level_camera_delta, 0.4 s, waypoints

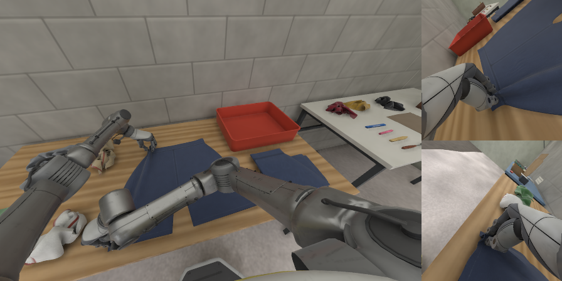R -360 608 119, 0 100 0, -97 0 -24, 0, tips 17 39 135, 26 52 135, 8 53 135, -11 51 131. L -355 609 564, 0 100 0, -94 0 -33, 1, tips 17 -41 134, 24 -58 136, 6 -58 136, -11 -51 132. Base. Head -14 43. Camera 631, 0 69 73, 100 0 0

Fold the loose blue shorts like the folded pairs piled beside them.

R513464504498500500500t505538482i493481490m497490494r500500500 L509472501502500501499t504465483i497521491m500512495r500499500 B500500500
